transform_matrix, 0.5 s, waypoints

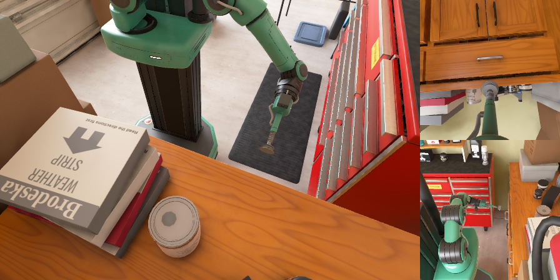R 292 514 821, 95 -6 -31, 6 100 0, 40. Camera 685 477 1358, -56 -19 -81, -34 94 1
matrix: -0.305 0.064 0.950 0.292 0.024 0.998 -0.060 0.514 -0.952 0.004 -0.306 0.821; gripper: 0.040

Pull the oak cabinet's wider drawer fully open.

matrix: -0.303 0.064 0.951 0.292 0.023 0.998 -0.059 0.514 -0.953 0.004 -0.304 0.769
